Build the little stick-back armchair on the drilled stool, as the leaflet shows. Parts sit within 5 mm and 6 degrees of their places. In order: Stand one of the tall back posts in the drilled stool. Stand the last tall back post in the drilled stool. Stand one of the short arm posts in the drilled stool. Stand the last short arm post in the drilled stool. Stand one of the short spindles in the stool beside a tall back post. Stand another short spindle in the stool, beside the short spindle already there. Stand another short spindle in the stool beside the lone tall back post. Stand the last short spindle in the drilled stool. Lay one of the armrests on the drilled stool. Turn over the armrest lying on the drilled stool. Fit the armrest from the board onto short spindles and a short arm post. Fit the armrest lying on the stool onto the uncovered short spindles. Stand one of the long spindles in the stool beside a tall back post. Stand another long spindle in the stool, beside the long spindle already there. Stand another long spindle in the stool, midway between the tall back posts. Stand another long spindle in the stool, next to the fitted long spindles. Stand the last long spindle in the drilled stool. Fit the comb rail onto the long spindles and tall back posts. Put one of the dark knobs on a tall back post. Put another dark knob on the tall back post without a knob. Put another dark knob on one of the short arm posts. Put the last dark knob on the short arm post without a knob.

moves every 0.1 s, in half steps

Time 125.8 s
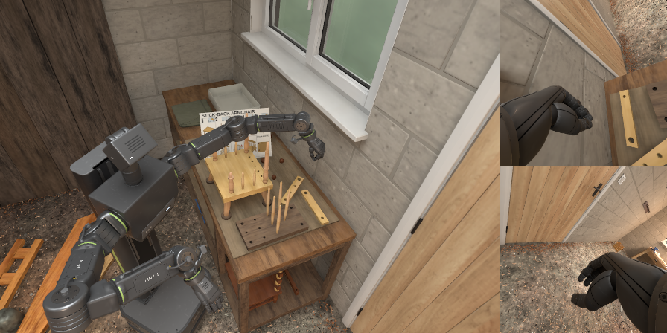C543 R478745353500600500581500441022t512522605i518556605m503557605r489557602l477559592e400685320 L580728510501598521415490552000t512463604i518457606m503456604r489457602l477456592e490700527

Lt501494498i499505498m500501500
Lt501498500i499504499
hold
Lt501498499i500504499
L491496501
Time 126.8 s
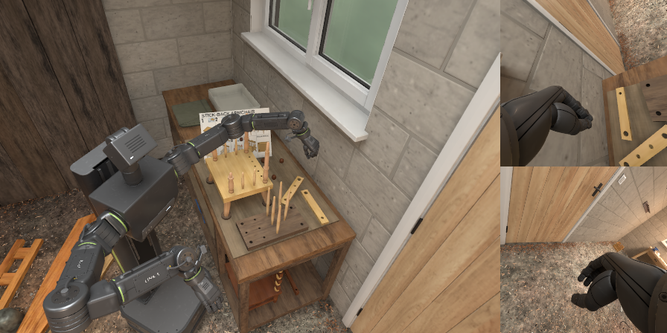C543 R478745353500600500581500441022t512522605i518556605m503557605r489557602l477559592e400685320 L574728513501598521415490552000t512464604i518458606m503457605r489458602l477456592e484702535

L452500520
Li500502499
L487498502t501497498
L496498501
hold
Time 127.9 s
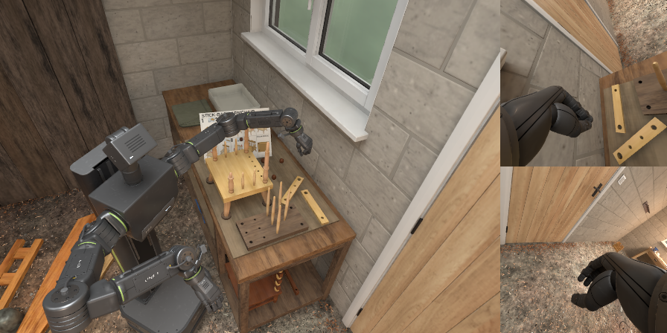C543 R479744353500600500581500441022t512522605i518556605m503557605r489557602l477559592e400685321 L567727517501598521415490552000t511465604i518459605m503457605r489458602l477456592e479704540

R496454499e502454501 L496452499e501452498
R496452499e503452499 L496452499e503450499
R496464499e503464499 L496462499e503462499
L498480499
R498494499
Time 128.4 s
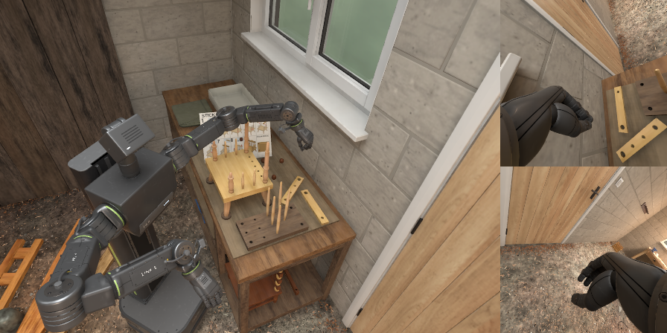C543 R478737353500600500581500441022t512522605i518556605m503557605r489557602l477559592e400677320 L567719517501598521415490552000t511465604i518459605m503457605r489458602l477456592e479696540

Li501500500
hold
Li500499500
hold
L496498499i500499500
L496508501t500504500i501493502m500494501r500494501l498494502
L496522501497498501500t500519501i501479503m500482502r499482502l498484503
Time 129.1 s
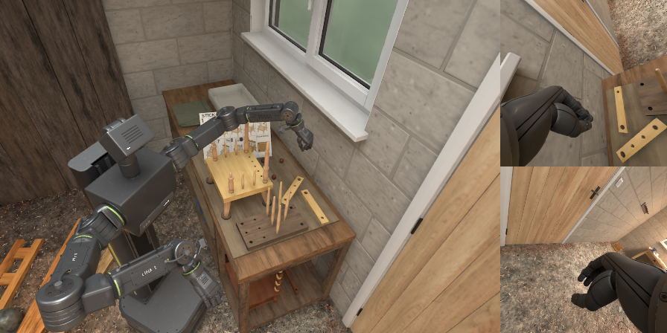C543 R478736353500600500581500441022t512522605i518556605m503557605r489557602l477559592e400677320 L567720517501598521415490552000t511467604i519456606m503454605r489454602l476453593e479696540

L492544504494498504500t500530500i501471502m500473501r499473501l499475501
L492566504490498505500t500527500i500474500m500480500r501479500l501477498
L490586505489498507500i499481498m500485499
L489596507487498506500t501506499i499489497r501493499l502492498
L489602509487498506500r500495499
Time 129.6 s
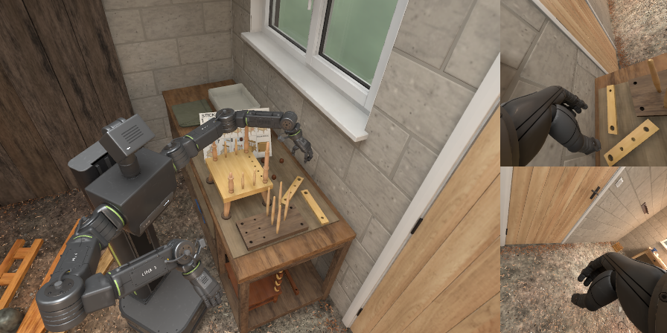C543 R478736353500600500581500441022t512522605i518556605m503557605r489557602l477559592e400677320 L566736518496599514415489551055t512496604i518428608m503427606r490428603l477427592e477700543

L489606509486498506500t501500500
L489610509487498508500i500499499
L487610508487498508500t500499501
L489608509487498508500
L489608509485498508500i499501499
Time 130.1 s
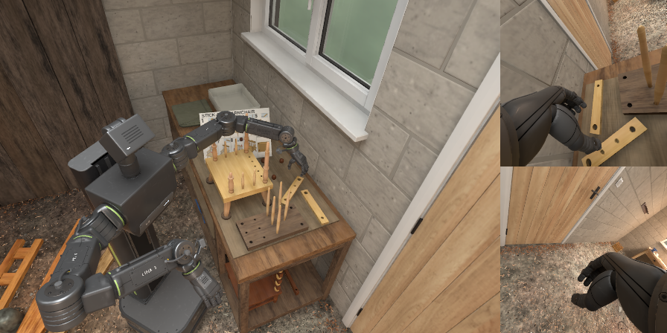C543 R478736353500600500581500441022t512522605i518556605m503557605r489557602l477559592e400677320 L564760520490599504415489551056t512495605i518426606m503426605r490426602l477425592e476705544

L489608509486496506500
L489610509487496506500e519518485
L489608509487496506500
L489608509487498506500
L489604509487498506500
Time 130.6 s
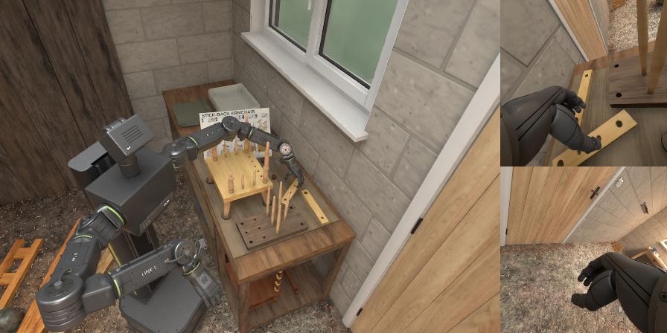C543 R478736353500600500581500441022t512522605i518556605m503557605r489557602l477559592e400677320 L561784521484599494414489550055t512495605i517427605m503426605r490426602l477425592e480710540

L489598507489498507500
L492582504492498506500
L493566502495498503500
L496542501
L496520499498500499500
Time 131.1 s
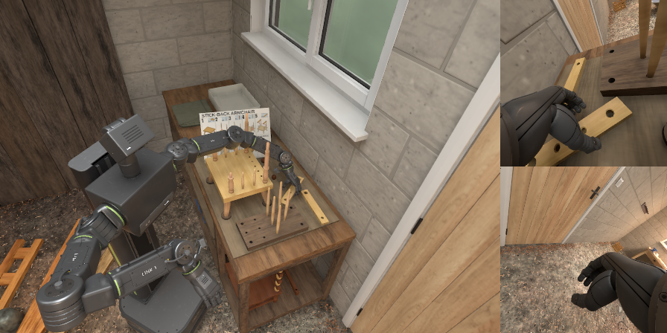C543 R478736353500600500581500441022t512522605i518556605m503557605r489557602l477559592e400677320 L560799522481598489414489550055t512495605i517427605m503426605r490426602l477425592e484719534

hold
hold
hold
L498508499
L498518499
L498526499e502528486
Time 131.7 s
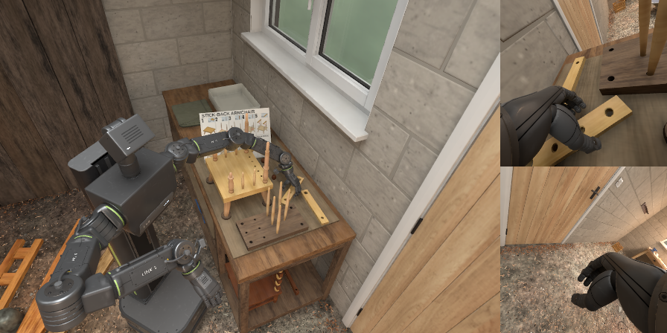C543 R478736353500600500581500441022t512522605i518556605m503557605r489557602l477559592e400677320 L560801522481598488414490550055t512495605i517427605m503426605r490426602l477425592e485721533

L498524499
L498518499
hold
hold
Lt500499500i500504501m500503500r500503500l500502500
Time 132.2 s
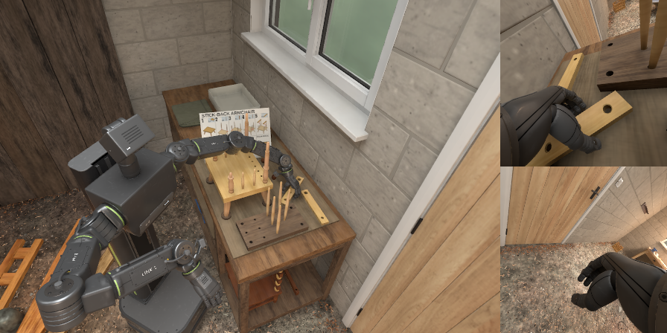C543 R478736353500600500581500441022t512522605i518556605m503557605r489557602l477559592e400677320 L561804522482598488414490550055t512495605i517427605m503426605r490426602l477425592e485724531

L498498499502500501500t500497500i500506501m500505500r500505500l500505500
Li500505500r500505500
Lt500497500i500504500m500505500r500505500l500504500
Lt500497500i500505500m500505500r500505500l500505500
Lt500497500i500505500m500505500r500505500l500505500
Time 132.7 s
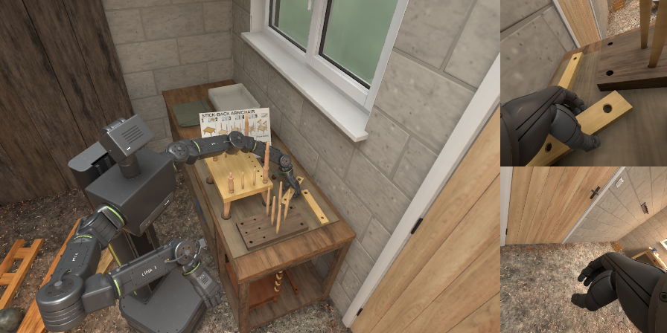C543 R478736353500600500581500441022t512522605i518556605m503557605r489557602l477559592e400677320 L561805522481598489414489550045t512491605i517434606m503433605r490433602l477432592e486724531

Lt500496500i500506500m500505500r500505500l500505500
Lt500496500i500506500m500505500r500505500l500505500
Lt500496500i500506500m500505500r500505500l500505500
Lt500501500i500501500m500505500r500505500l500505500
Lt501495499i500504499m500501499r500501500l500506500
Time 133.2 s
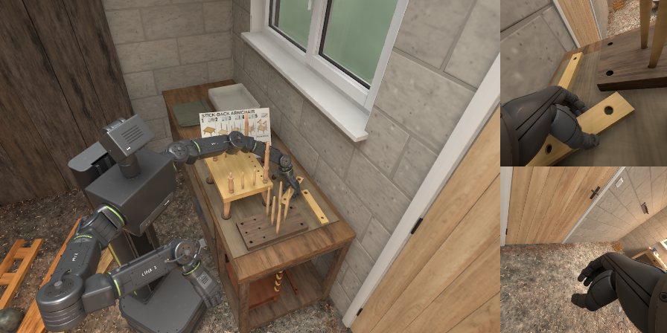C543 R478736353500600500581500441022t512522605i518556605m503557605r489557602l477559592e400677320 L561805522481598489414489550038t512490605i517440606m503439606r490440602l477440592e486724531

Lt501486498i500507498m500501499r500501499l500504500
Lt501477496i500511497m500503499r500502499
Lt501477495i500512497m500504499r500503499
R497498497 L496494499t501477495i500514497m500506499
R492484491 L496476499t500477495
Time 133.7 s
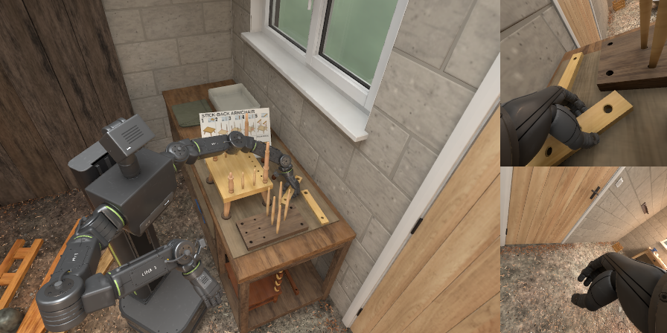C543 R478736353500600500581500441022t512522605i518556605m503557605r489557602l477559592e400677320 L561805522481598489414489550035t514488604i517440606m503440605r489440602l477442592e486724531

R487468481 L497452501
R479442466e457488497 L498418499l501502500
R475422454e441474500 L496392499
R470408444e434474502 L496374499
R468404442e436480503 L496366499
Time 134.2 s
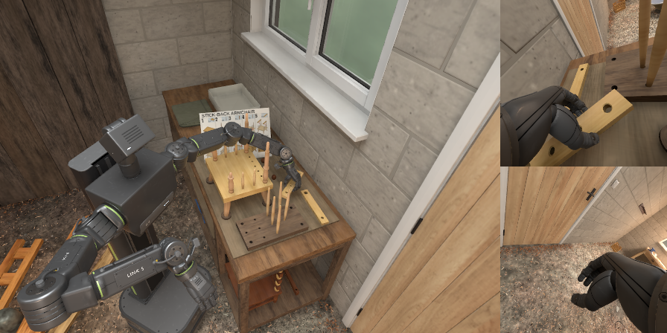C543 R475724346500600500581500441022t512522605i518556605m503557605r489557602l477559592e390674320 L561788522481598489414489550035t513488604i518440606m503440606r489440602l477444592e481715538

R470406442e441480506 L497366497
R473412447e451482508 L496366492
R477430459e465488506 L496370480
R482452471e478494503 L494372467
R488476484 L491380449
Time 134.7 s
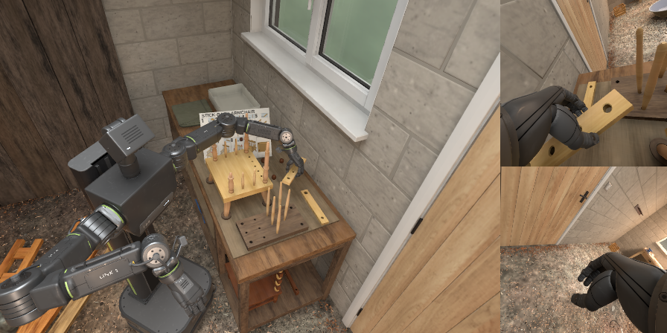C543 R470708336500600500581500442022t512522605i518556605m503557605r489557602l477559592e380671321 L560761519481598489414489550035t513488604i518440606m503440606r489440602l478444592e476707544

R494490492 L489384436
L487392422t499478495l499501500
L485396415
L484400413
L484400411
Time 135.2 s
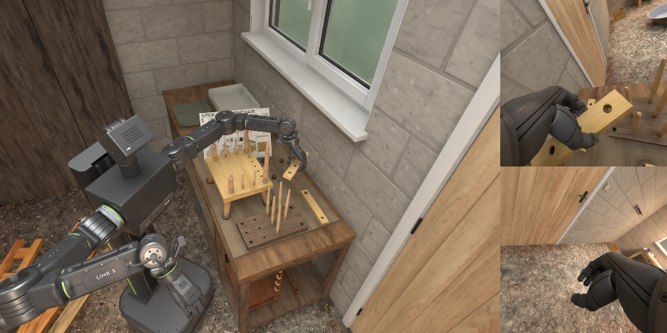C543 R470706335500600500581500441022t512522605i518556605m503557605r489557602l477559592e379671321 L558738504481598489414489550035t512488604i518441606m503440606r489440602l477445592e477703543

L484400411m501506498l501502500
L484400411
L484400413
L484400413e532452460
L484400411e529440457
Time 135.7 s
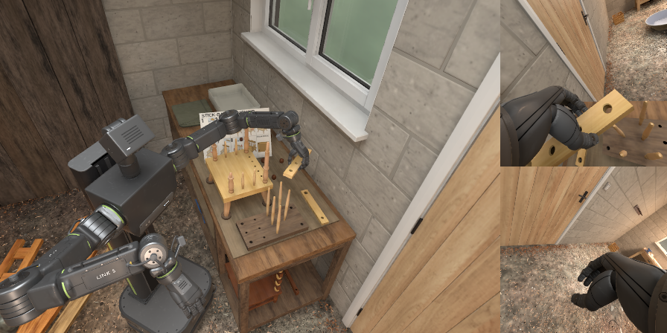C543 R470707335500600500581500441022t512522605i518556605m503557605r489557602l477559592e379671321 L555717485481598489414489550035t512488604i518441606m504440605r489440602l477445592e483697537

L484400411e526428452
L484400413e521420448
L486400414e514414444
L485402415e507408439
L486408420e502408435
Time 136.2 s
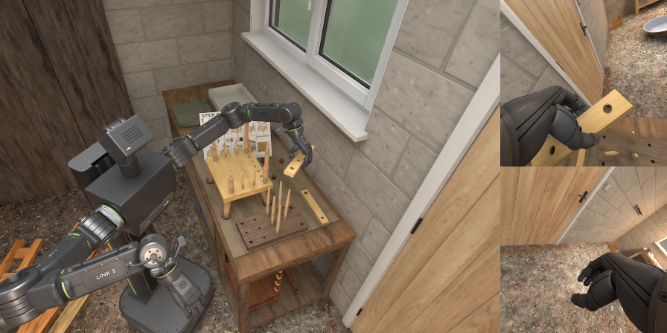C543 R470707335500600500581500441022t512522605i518556605m503557605r489557602l477559592e379671321 L553696466481598489414489550035t512488604i518441606m504440605r489440602l477445592e487680526

L487426437e497424444
L491446455e495444456
L495470477e495468475
L497486491
hold
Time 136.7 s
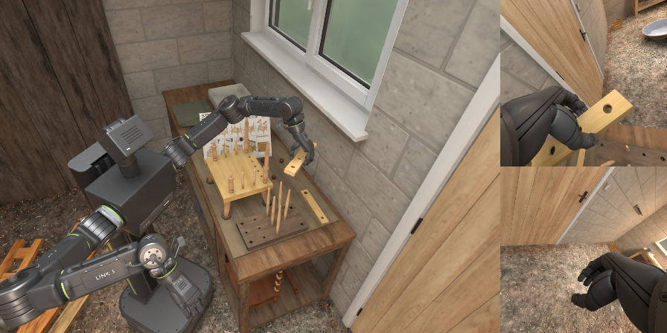C543 R469707335500600500581500441022t512522605i518556605m503557605r489557602l477559592e379671321 L551686457481598489414489550035t512488604i518441606m504440605r489440602l477445592e486669518

hold
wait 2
Lt501477496i499514496l502501499
hold
L497500503
Lt501477495l500499500
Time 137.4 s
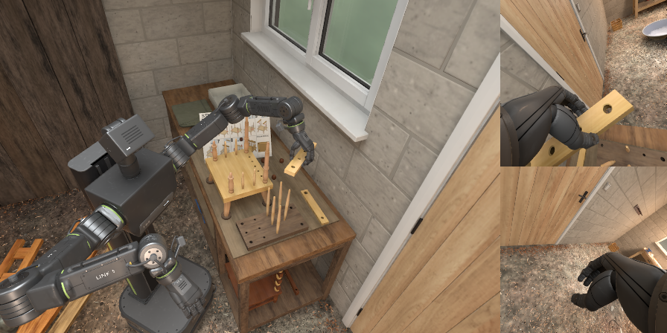C543 R469707335500600500581500441022t512522605i518556605m503557605r489557602l477559592e379671321 L551686457481598489414489550035t512488605i517441606m504440605r489440602l479445591e486669518

hold
Ll498499500
hold
hold
B500500502
B500499507
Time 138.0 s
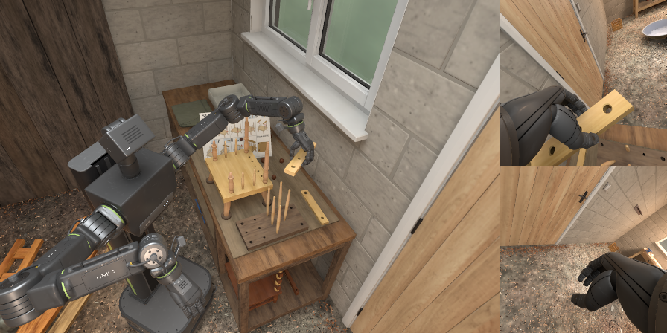C543 R470707335500600500581500442022t512522605i518556605m503557605r489557602l477559592e380671321 L551686458481598489414489550035t512488605i517441606m504440605r489440602l477444591e486669518

B501497514
B501495522
B502494530
B502493538
B503491545
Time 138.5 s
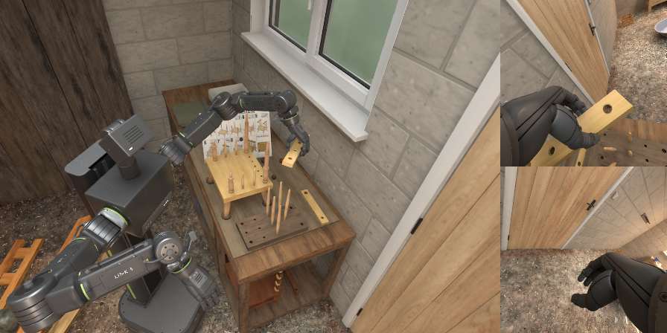C543 R480707341500600500587500450022t512522605i518556605m503557605r489557602l477559592e390671318 L548686471482598487409489541035t512488605i517441606m504440605r489440602l477444591e478669524

B503490551
B503488557
B503487563
B504486569
B505486573
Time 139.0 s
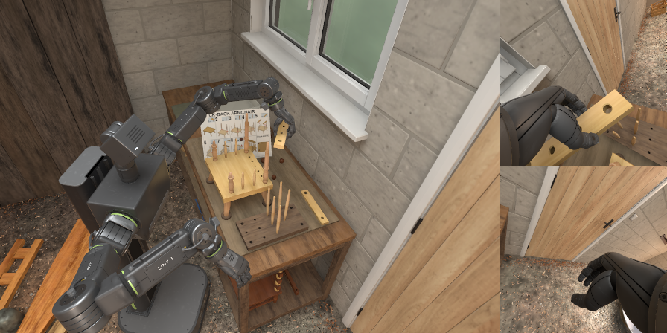C543 R498706355500600500595500469022t512522605i518556605m503557605r489557602l477559592e416671315 L539686497485598484403489522035t512488605i517441606m504440605r489440602l477444591e458669535

B505485577
B505485580
B505484583
R496498499 B505483584
B505483586
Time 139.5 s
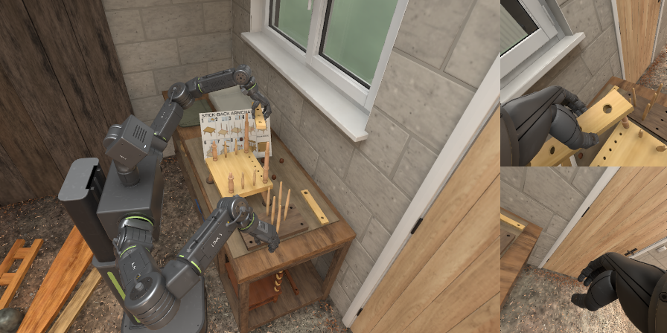C543 R519707382500600500600500498022t512522605i518556605m503557605r489557602l477559592e452671320 L517686530491598480401489492035t512488605i517441606m504440605r489440602l477444591e428669543

B505483587
B506483587
B506483585
B505484583
B505484581
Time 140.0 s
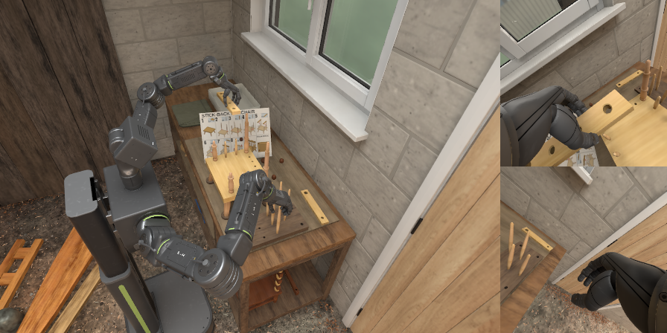C543 R532707420500600500595500532022t512522605i518556605m503557605r489557602l477559592e487671336 L480686558498598478409489459035t512488605i517441606m504440605r489440602l477444591e395669541

B505485578
B505485575
B504486570
B503487565
B503489560
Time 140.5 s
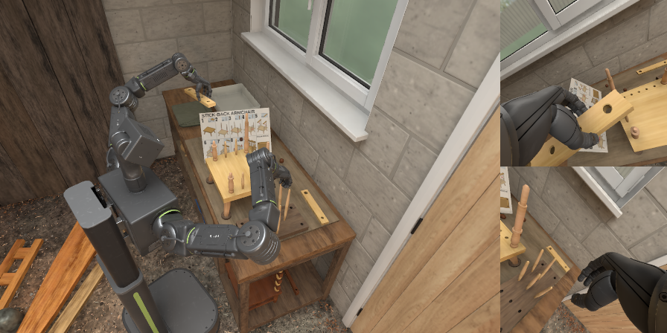C543 R533707447500600500585500553022t512522605i518556605m503557605r489557602l477559592e512671358 L450686569503598478421489439035t512488605i517441606m504440605r489440602l477444591e369669531

B503490554
Lm499506497r501502500l500501500 B503491547
B502492540
B502493533
B502495525
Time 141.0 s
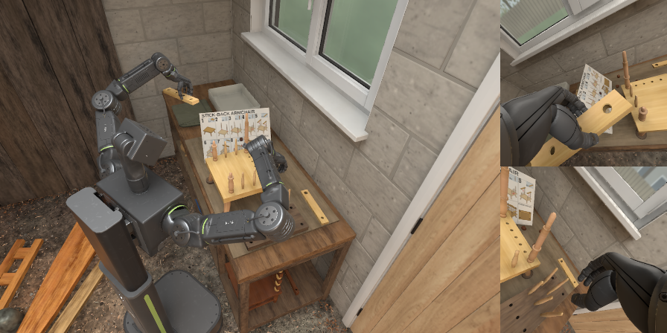C543 R530707466500600500575500566022t512522605i518556605m503557605r489557602l477559592e523671375 L428686572507598479433489427035t512488605i517441606m503440605r490440602l477445591e354669522

B501496518
B500498510
hold
hold
hold
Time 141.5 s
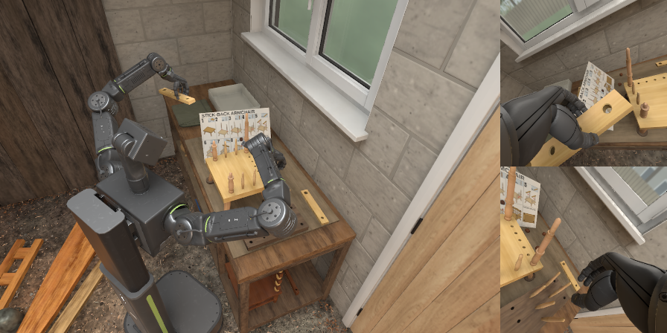C543 R528706470500600500572500569022t512522605i518556605m503557605r489557602l477559592e526671379 L423686572507598480435489425035t512488605i517441606m503440605r490440602l477445591e351669519

hold
L511506491500496500500
L525516481500490500500
L548536463500478500500
L568552450500470500500
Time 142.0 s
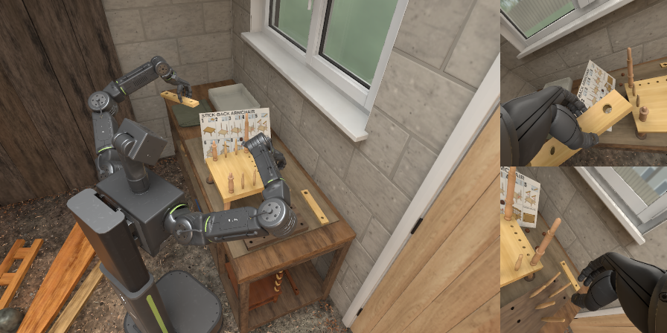C543 R528707470500600500572500569022t512522605i518556605m503557605r489557602l477559592e526671379 L427689570508598480439489421035t512488605i517441606m503440605r490440602l477445591e351669519

L583564438502464501500e521484498
L590568434502462501500e537476497
L593570433501460498500e551470497
L592572435501460498500e568470499
L592572435501460498500e583470497
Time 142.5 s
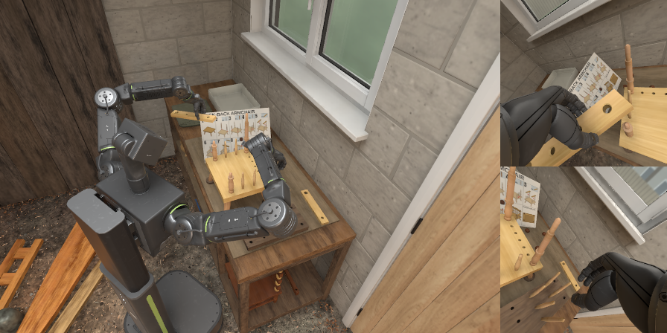C543 R529707470500600500572500569022t512522605i518556605m503557605r489557602l477559592e526671379 L448705556514598484466490407035t512488605i517441606m503440605r490440602l477445591e359664519

L592572435500460500500e596472495
L592570435501458498500e607476492
L592570435501458498500e617482489
L590572434501460498500m501505499r500503499e624492485
L590576436501462498500e630502481
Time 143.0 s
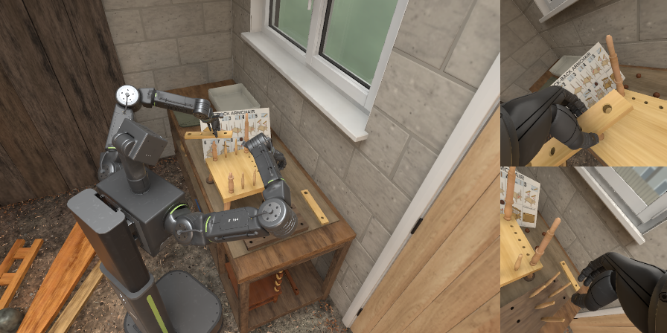C543 R529707470500600500572500569022t512522605i518556605m503557605r489557602l477559592e526671379 L468721543518598489495490401035t512488605i517441606m503440605r490440602l477445591e381660517

L581586444500464500500e626516481
L568598450500468500500e616530485
L550612463500478500500e590552501
L531620476501486498500e566570517
L512626487e545586531
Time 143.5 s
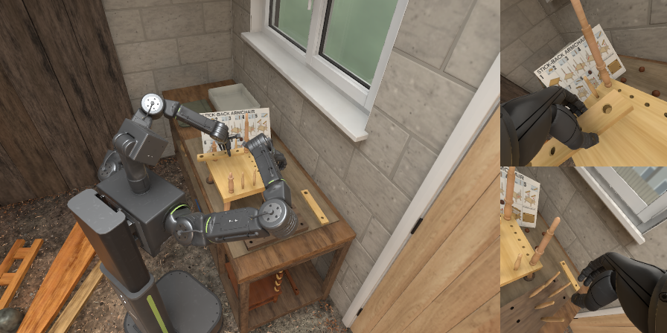C543 R529707469500600500572500569022t512522605i518556605m503557605r489557602l477559592e526671378 L481743534520598493513490401035t512488605i517441606m503440605r490440602l477445591e403667515

L502622494e529588534
L497602497
L496576499
L496552499
L496536499e505534510
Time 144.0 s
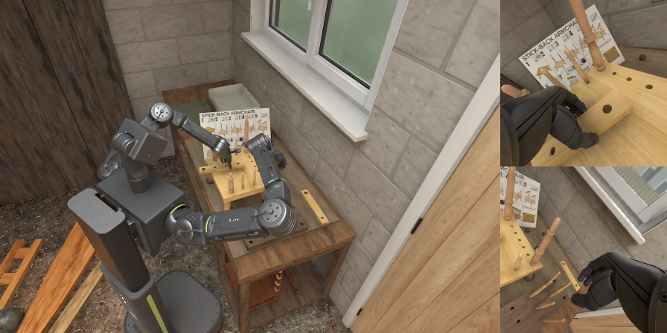C543 R529707469500600500572500569022t512522605i518556605m503557605r489557602l477559592e526671378 L481762534520598493514490401035t512488605i517441606m503440605r490440602l477445591e408681520

L496520499e501530511
L498510499e497524510
L498504499e498516506
hold
hold
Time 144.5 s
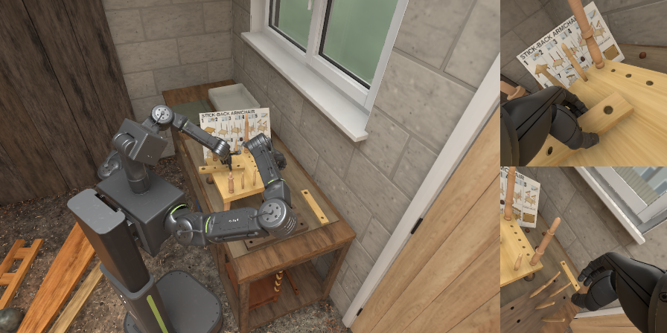C543 R529707469500600500572500569022t512522605i518556605m503557605r489557602l477559592e526671378 L481764534519598493514490401035t513488605i517441606m503440605r490440602l477445591e408685522

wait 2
Rt500496500i499505501m500497499r500499499
Rt500487501i498516502m501487489r501490494l501495498
Rt500476500i496526500m502481475r502480480l505481490
Rt500472499i495526498m502484465r502478464l506474473
Rt500479498i496517497m501493471r502488461l505480466
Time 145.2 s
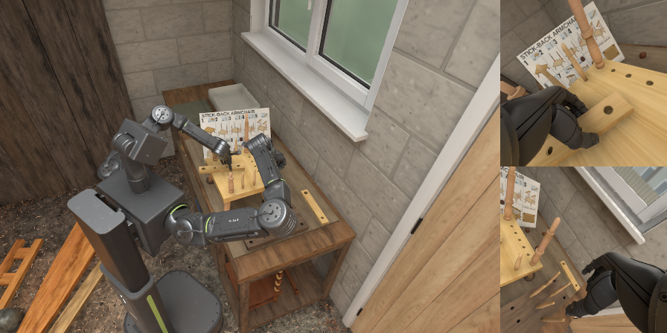C543 R529707469500600500572500569047t512500606i514581606m505538580r491536582l481540581e526671378 L481764534519598493514490401035t513488605i517441606m503440605r490440602l477445591e408685522

Ri498508498m500498485r501496477l502493472
Rm500499495r500501490l500500486
Rm500500497r500501497
Rl500500498 Lt500483497i501511497m500504499r500502500
Lt500494500i500504500m500501500r500501500
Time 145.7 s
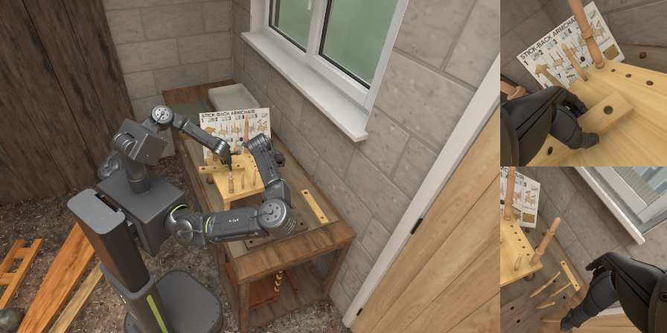C543 R529707469500600500572500569060t512490603i512589604m505536563r492534556l482532552e526671378 L481764534519598493514490401035t513488605i518441606m503440605r490440602l477445591e408685522

Rr500500499l500500498 Lt500501500i500499500m500499500r500499500l500499500
Lt500501500i499499500m500499500l500498500
Lt500501500i500498500m500498500r500498500l500497500
Lt500502500i500498500m500497500r500497500l500496500
Lt500505500i500493500m500494500r500493500l500492501
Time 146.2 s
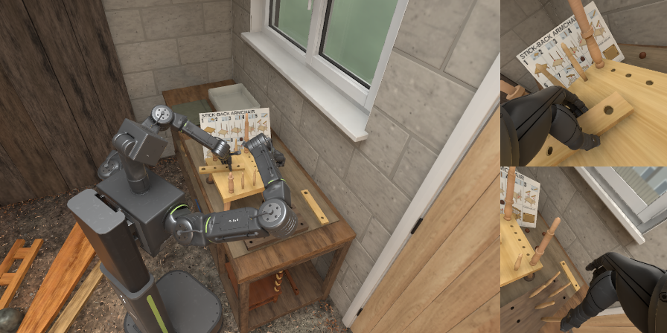C543 R529707469500600500572500569060t512490603i512589604m505537563r492534555l482532551e526671378 L481764534520598493514490401041t513491605i517438606m503437605r490437602l478442591e408685522

Lt500504499i500492499m500494500r500493500l499488501
Lt500501500m500495500l500491500
Lt500497500l500493500
R494498500t500507501i500498501 L496494501t500499500i500497500m500496500r500496500l500495500
R480498508500494500500t500513501i500492501 L496478501m500497500
